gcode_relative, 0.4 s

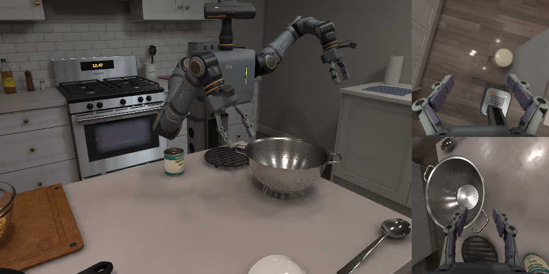R 576 -325 169, 44 25 -86, -18 -92 -36, 56. L 424 344 239, 40 15 -91, 30 -95 -2, 106. Camera 1221 -841 465, -80 50 -34, 53 85 -1

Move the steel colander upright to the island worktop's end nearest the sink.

M2
